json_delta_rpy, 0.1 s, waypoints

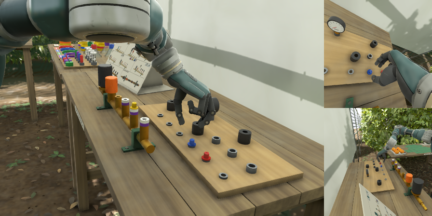R 506 -267 89, -1 -1 -100, 83 -55 -1, 33, tips 15 23 124, 24 71 125, 6 71 125, -10 40 66, -22 40 59. Base. Camera 94 -815 369, 48 81 -34, 87 -49 4

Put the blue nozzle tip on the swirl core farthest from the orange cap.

{"arm": {"position": {"x": 2.5, "y": -3.7, "z": -24.0}, "rotation": {"roll": 0.1, "pitch": -0.4, "yaw": 4.1}, "thumb": {"thumb_x": 0.1, "thumb_y": -0.2, "thumb_z": 0.0}, "index": {"index_x": 0.7, "index_y": 0.0, "index_z": 0.0}, "middle": {"middle_x": 0.0, "middle_y": -0.8, "middle_z": 0.0}, "ring": {"ring_x": -0.1, "ring_y": 0.3, "ring_z": -0.8}, "little": {"little_x": 0.6, "little_y": -0.1, "little_z": -0.8}}}
